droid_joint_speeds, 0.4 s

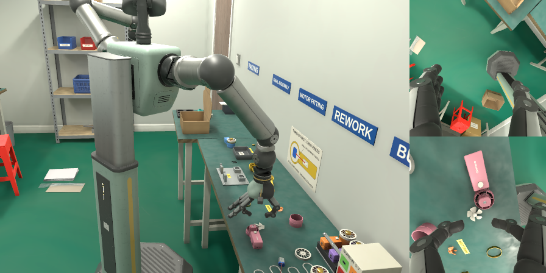R joints 63 123 -113 112 -42 -2 -54, 95 -614 56, 1 0 -100, -63 78 -1, 45, tips 0 -32 129, 23 99 132, 0 31 131, -23 102 130. L joints 19 135 -16 129 -66 36 -146, 313 463 376, 0 0 -100, 0 -100 0, 126, tips 0 76 145, 23 -74 147, 0 -74 147, -23 -74 147. Torso joints 796. Base. Camera -759 -1164 727, 67 65 -35, 71 -71 4

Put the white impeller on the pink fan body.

[0.07, -0.14, -0.09, -0.07, 0.04, -0.05, 0.24, 0.64, 0.000, 0.000, 0.000, 0.000, 0.001, 0.001, 0.000, 0.000, 0.000, 0.000, 0.000, 0.000, 0.00, 0.00, 0.00, 0.00, 0.00, 0.00, 0.00, 0.00, 0.000, 0.000, 0.000, 0.000, 0.000, 0.000, 0.000, 0.000, 0.000, 0.000, 0.000, 0.000, 0.000, 0.000, 0.000, 0.000]
